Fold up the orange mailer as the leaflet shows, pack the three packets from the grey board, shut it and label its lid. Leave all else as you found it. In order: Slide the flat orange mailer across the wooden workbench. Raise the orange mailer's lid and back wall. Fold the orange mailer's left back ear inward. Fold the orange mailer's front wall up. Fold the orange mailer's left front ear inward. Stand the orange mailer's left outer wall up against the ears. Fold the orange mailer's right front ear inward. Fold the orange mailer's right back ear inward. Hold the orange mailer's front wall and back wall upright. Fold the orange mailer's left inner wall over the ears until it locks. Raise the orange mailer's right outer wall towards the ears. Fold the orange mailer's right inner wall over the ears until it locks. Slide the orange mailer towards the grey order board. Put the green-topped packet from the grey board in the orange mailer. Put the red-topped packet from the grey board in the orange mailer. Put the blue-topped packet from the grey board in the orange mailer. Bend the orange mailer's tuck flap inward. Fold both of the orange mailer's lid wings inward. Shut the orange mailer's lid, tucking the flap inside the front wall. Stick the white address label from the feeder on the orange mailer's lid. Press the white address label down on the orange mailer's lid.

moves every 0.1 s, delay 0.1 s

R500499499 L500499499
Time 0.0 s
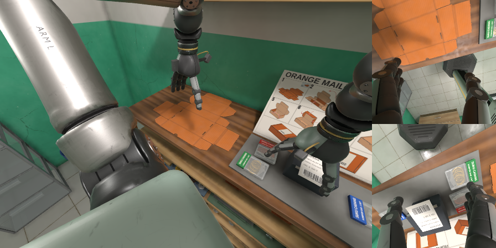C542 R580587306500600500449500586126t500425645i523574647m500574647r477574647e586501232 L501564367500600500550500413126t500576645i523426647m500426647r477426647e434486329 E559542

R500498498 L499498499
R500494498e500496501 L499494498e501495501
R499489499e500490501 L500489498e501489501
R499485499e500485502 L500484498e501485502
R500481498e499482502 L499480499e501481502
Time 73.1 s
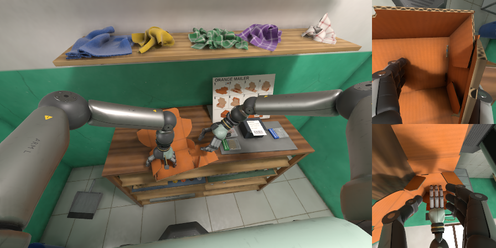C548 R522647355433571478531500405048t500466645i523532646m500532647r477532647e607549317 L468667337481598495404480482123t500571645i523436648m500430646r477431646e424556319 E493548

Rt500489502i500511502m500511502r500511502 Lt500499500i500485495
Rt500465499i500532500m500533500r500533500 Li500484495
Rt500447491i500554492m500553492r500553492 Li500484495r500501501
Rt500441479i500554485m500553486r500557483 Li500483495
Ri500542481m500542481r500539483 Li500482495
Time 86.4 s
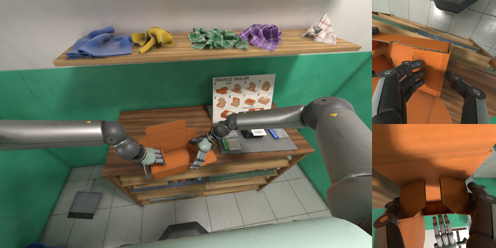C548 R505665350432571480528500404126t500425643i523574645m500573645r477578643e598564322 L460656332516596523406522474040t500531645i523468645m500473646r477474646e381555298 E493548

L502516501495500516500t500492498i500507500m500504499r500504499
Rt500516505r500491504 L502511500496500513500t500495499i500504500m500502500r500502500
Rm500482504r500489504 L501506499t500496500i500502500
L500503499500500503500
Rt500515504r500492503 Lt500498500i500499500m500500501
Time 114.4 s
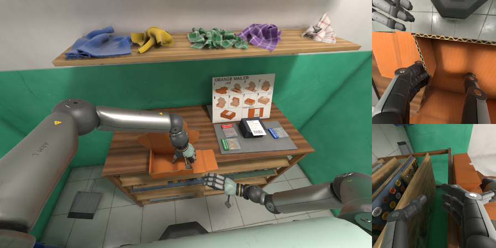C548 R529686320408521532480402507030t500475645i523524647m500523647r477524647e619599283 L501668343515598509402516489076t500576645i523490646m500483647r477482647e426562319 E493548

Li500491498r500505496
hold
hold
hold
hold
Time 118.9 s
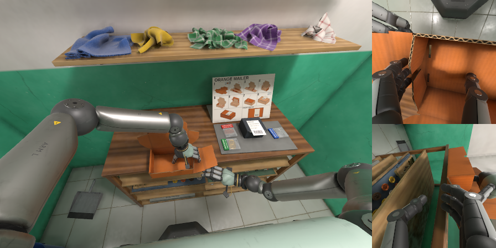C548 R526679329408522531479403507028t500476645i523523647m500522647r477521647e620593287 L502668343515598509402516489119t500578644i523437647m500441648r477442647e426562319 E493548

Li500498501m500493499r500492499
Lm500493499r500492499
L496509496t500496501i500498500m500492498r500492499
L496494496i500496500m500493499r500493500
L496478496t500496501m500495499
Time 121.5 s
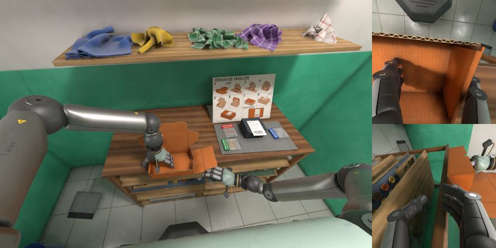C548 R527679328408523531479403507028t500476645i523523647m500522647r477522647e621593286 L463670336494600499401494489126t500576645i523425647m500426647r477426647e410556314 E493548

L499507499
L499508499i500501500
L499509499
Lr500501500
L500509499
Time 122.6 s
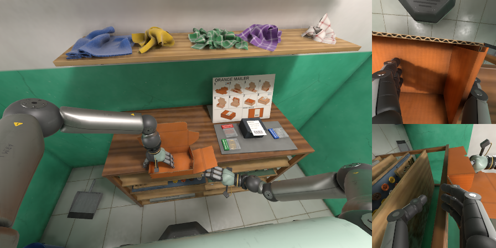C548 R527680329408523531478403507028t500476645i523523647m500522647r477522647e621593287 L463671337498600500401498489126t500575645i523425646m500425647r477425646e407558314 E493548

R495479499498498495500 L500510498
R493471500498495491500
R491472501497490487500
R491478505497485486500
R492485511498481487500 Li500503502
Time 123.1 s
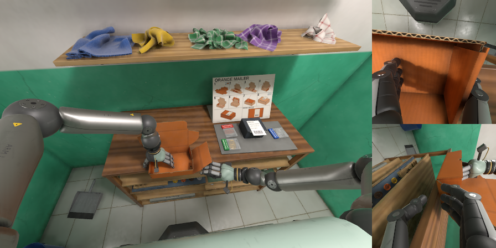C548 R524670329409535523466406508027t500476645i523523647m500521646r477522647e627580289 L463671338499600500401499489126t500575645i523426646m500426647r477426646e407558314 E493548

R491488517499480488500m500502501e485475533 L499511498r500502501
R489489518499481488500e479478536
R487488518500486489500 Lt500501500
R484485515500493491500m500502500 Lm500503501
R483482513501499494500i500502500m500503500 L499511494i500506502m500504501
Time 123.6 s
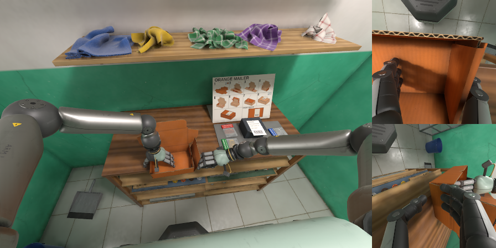C548 R519663334417555493445417495027t500476645i523520647m500521647r477522647e620567303 L464671338499600501401499488126t500575645i523423646m500424646r477425646e406558313 E493548

R484478512503504499500
R481478510506508503500i500506501m500507501 Lt500499500i500508503m500505502r500504502
R475483508508511504500i500510503m500511503r500504501 L498512491i500508503m500505502
R477489505507510503500m500514504r500505501 Li500508503
R482492505i500515504m500517506r500506501 Li500508503
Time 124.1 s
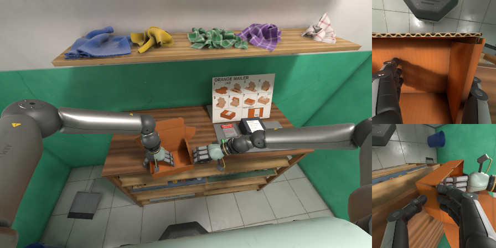C548 R512656338419559503441419494018t500476645i523512643m500512642r477518646e620565304 L463671339499600502401499486126t500576645i523425646m500426646r477426647e405558313 E493548

Ri500517505m500520506r500502500 Lm500504502
Ri500519505m500514504 Lt500498501
Ri500521506r500499500 L500513492i500508503
R495499506500500501500i500522506m500498500
R495498506499495500500i500523506m500493499 Li500509503
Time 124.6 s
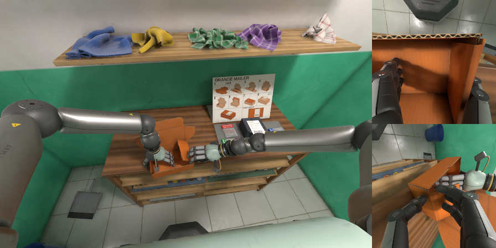C548 R509654338418557507442419493037t500476645i523514643m500531648r477523647e621566304 L463671339500600501401500486126t500576644i523425646m500426646r477426647e406558313 E493548

R496498506498492500500i500521504m500491498 Lt500498501
R496499505498492500500m500490498
R497500504498492500500m500489498 Lt500498502
R497500503498491499500i500508501m500490498 Lr500503501
R498500501497491499500t500504499i500496499m500497499r500498500e485494515 Lt500497502i500510504
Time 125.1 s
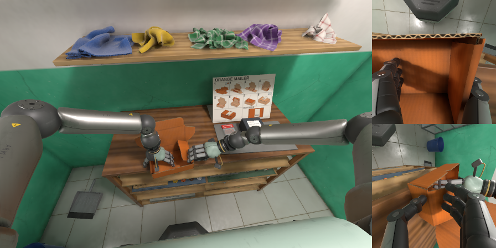C548 R509653339418557493444418487032t500476645i523534649m500526647r477522647e617564308 L463671339500600501401500486126t500577645i523425646m500426646r477426647e406558313 E493548

R498501499497491499500t500506498i500488497m500499499r500497499
R498501499497491500500i500488497 L501512493t500494502
R499501499497490500500i500492498 Lt500494502i500512504m500507503
R498501503498493500500t500505499 Lr500505502
R495501510500499500500 Li500512504
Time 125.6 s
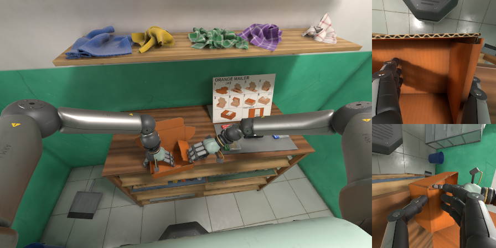C548 R509653338422558476446418481026t500478644i523525646m500522646r477520646e610561314 L463671338499600501401500486126t500576645i523424646m500425646r477425646e406558313 E493548

R495501515501504500500 Li500512504
R495501514502507500500t500503499i500498500m500499500r500498500
R496501510503508500500 Lm500506502
R497501506504509501500t500502500 Li500512504
R497501504504509501500t500500501
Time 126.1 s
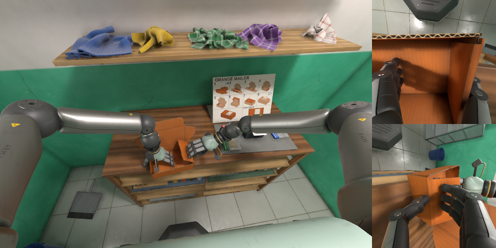C548 R508653344421558482444419482023t500482643i523523646m500522646r477519646e610562314 L463671338500600501401500486126t500575645i523425646m500426647r477426647e406558313 E493548

R498501502504510500500i500500501r500500501 Lt500498501
R497501502503508500500t500499501 L500512492i500513504
R498501501502504501500 Lm500507503
R498501501 Li500513505
Rt500499500 Lt500498501
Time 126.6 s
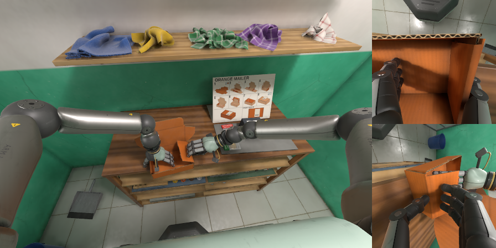C548 R508653346419558496443419485022t500481644i523523646m500521646r477519646e614564310 L463671339500600501401500486126t500575645i523425646m500426646r477426647e406558313 E493548

hold
R496501500501500497500t500499500m500501501r500501500
R492501499502500491500t500495501i500502500m500503501r500504500
R489500499503501487500t500491501i500504500m500506501r500508500 Lt500498501
R487500499504501486500t500490501i500505500r500508500e481486517 Li500513504
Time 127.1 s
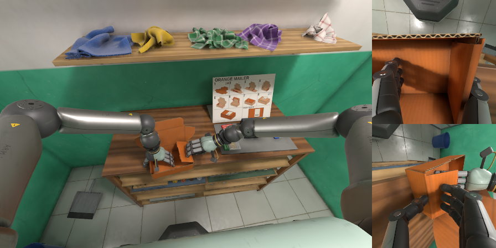C548 R506653346424565498436425483026t500479644i523523646m500523647r477521647e613562311 L463671338500600501401500486126t500575645i523426647m500426647r477426647e406558313 E493548

R487501498504500485500t500491501i500505501 Lr500503501
R488502498504500484500t500493500i500504501 Lm500506502
R490504498504500484500i500504501 Lt500498501
R491505498505500484500
R493505498505500484500
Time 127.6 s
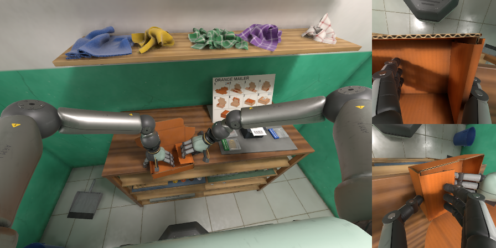C548 R503654346446584504417448479042t500467645i523528647m500527647r477528647e603554320 L463672338500600501401500486126t500575645i523426647m500426647r477426647e406558313 E493548

R494505498504500484500t500503500i500499500m500498500r500498500
R494505498504500484500t500507499i500496499m500496499r500497499e458487518 Lt500499501e519507507
R494506498504500484500
R494507498504500485500 Lt500498501i500514504
R495508498504500485500t500506499 Lr500503501
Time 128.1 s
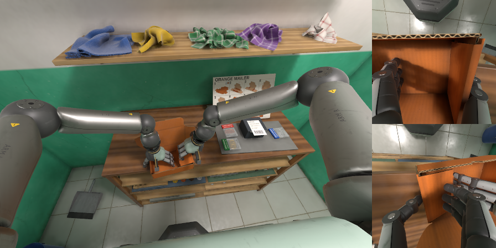C548 R502656345474596511406477475038t500468645i523528646m500524646r477525646e584547329 L464671338500600501401500486126t500577644i523425646m500426646r477426646e406558313 E493548

R495510498504500486500t500507499i500496500m500499500r500499500
R495512498503500487500r500498500 Lt500496501
R495511498502500490500m500499500
R496507498t500505499i500500501r500499500 Lt500496501
Rt500504499i500501500m500501500r500501500 Lr500502501
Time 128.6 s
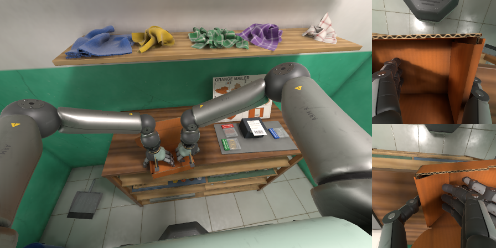C548 R501660345496599517403501474036t500469644i523525646m500523646r477523646e564546333 L464671338500600501401500486126t500575645i523426646m500426647r477427646e406558313 E493548

Rt500503499i500502500 Lt500498501
Rt500502500m500502500r500502501 Lm500506502
R498505498t500510498i500497499m500497499r500498499
R499507499t500513497i500495499m500496499r500496499 Lt500499501
R501509499i500494499m500495499 Lr500501501
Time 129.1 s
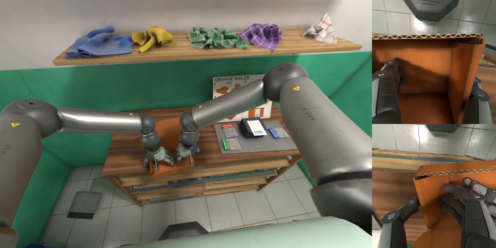C548 R501661345496599517403501474036t500469644i523527646m500523646r477524646e563546333 L464671338500600501401500486126t500575645i523426646m500426647r477427647e406558313 E493548

R500510499t500513497i500493499m500495499r500496499 Lt500499501i500514505
R500510499t500512498i500493499m500494499r500496500
R500508499500500501500t500512497i500494499m500494499r500496499 Li500514505
R500506499t500513497i500494499m500494499r500496499
R500505499t500513497i500494499m500494499r500495499
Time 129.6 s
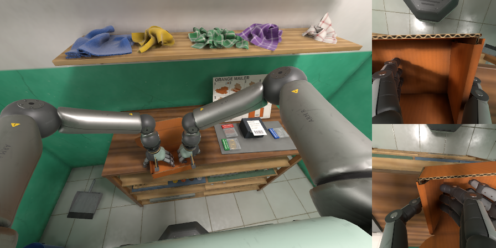C548 R503664346497598517403501474023t500477643i523520645m500518645r477518645e564548333 L464671338500600501401500486126t500576645i523426647m500426646r477426647e406558313 E493548

R501504499t500513497i500494499m500494499 Lt500498502
R501504499t500513497i500494499m500493499r500495500
R501503499t500513496i500492498m500491497r500495499 Lt500497502
R501503499t500513496i500491498m500489497r500493499e497500501
R501502499t500514495i500490497m500488496r500492498 Lt500493503i500516505m500507503
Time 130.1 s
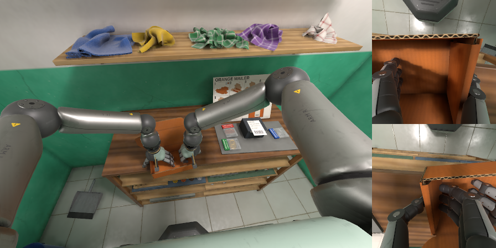C548 R504664346496598517403501474018t500481643i523518645m500517645r477515645e566549333 L464671338499600501401500486126t500579644i523425646m500425646r477425646e407558313 E493548

R501501499t500515494i500490497
R501500499t500516494i500489497m500488496r500492497 Lt500493502i500517505r500504501
R500498499t500517494m500487496r500491497
R500497499t500518493i500488497
R500496499t500519492i500488496m500486495r500490496 L500512493m500507503
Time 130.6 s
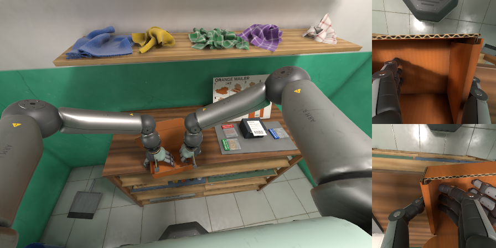C548 R505664346496598517403500474016t500482643i523517646m500515646r477514645e566548333 L464672338500600501401500486126t500574645i523426646m500426647r477426646e407558313 E493548

R500495500t500520491i500487496m500485495r500489496 Li500516505r500503501
R499494500t500521491m500486495r500489496 Lt500498501
R499493500t500521490i500489496m500487495r500489496
R498492500t500522489m500488495r500490496 Lt500499501
R497495500t500522489i500493497m500489495r500490496 Lm500506502
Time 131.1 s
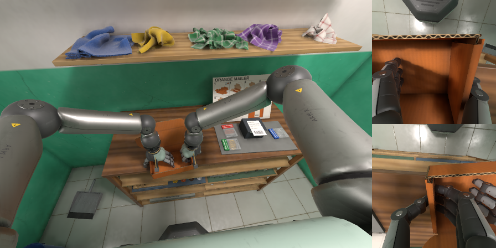C548 R505664346496599516403501474004t500486643i523509644m500508644r477508643e566547332 L464672338500600500401500487126t500574645i523427647m500427647r477427646e406558313 E493548

R497498501t500523489i500492497m500488495r500490496
R497500501t500523488r500489496 Lt500498501
R497502500t500524487i500491497m500488495r500489495
R497503500t500525487m500487495r500488495
Rt500525486m500487494 Li500515504
Lm500505502
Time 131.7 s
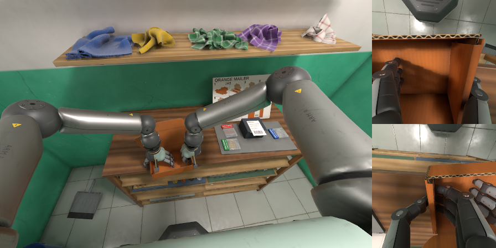C548 R505664346496598517403501474004t500486643i523508644m500507644r477507644e566548333 L464672338500600500401500487126t500576645i523426647m500426647r477426646e406558313 E493548

R497503501t500526485i500491496r500487494 L499513494
Li500514505r500502502
hold
hold
R500500500500500500500
hold
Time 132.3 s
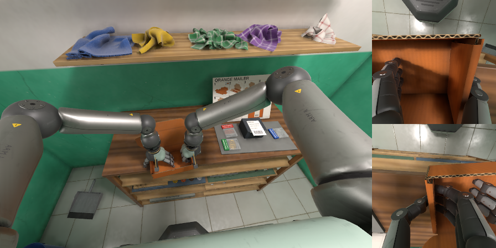C548 R505664346496598517403501474003t500486643i523508644m500507644r477507644e566548333 L464672338500600501401500487126t500576645i523426647m500426647r477426647e406558313 E493548

hold
Lr500503500
R500500500
Lt500498501
Li500514504
hold
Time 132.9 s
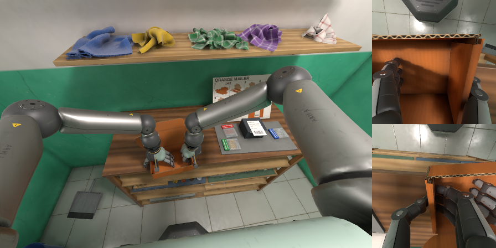C548 R506664346496598517403501474003t500486643i523508644m500507645r477507644e567548333 L464672338500600500401500487126t500576645i523426647m500426647r477426646e407558313 E493548

Rt500526486i500491497m500486494r500486493
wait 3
Rt500521489i500493497m500489495r500489494
Rt500508497i500497499m500496498r500495498
Rt500499500i500501500m500501500r500501500 Lr500503502
Lm500505501
R501500500i500501500m500501500r500501500
Rt500500499i500501500m500501500r500501500
Rt500499500i500502500m500501500r500501500
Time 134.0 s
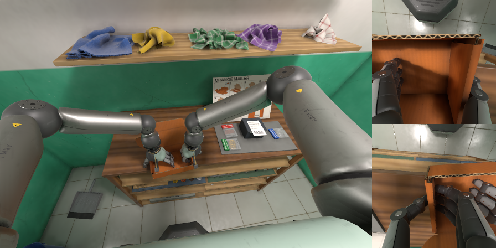C548 R506664346496598517403501474008t500484643i523510645m500509645r477509644e567548333 L464672338500600500401500487126t500576645i523426647m500426646r477426647e407558313 E493548

Rm500501500r500501500
Lm500504502
hold
R500499500
R501489501496500499500 Li500514505
R501476503492500498500 Lm500504502
R500471505491501498500
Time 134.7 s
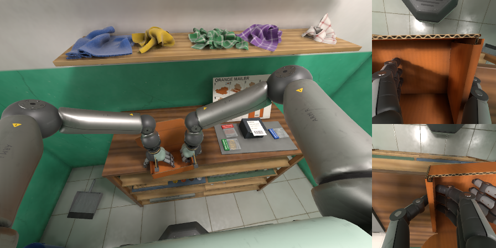C548 R506662346497599515403501474010t500483643i523512645m500511645r477510644e567547333 L464672338500600500401500487126t500576645i523426646m500426646r477426647e407558313 E493548

R499473505492501498500t500501500 L500512494r500504501
R499483502495500499500i500501500m500501500r500502500
Rt500500501i500504501m500505501r500505501
R501500499t500498501i500505501m500506501r500506502
R501500500
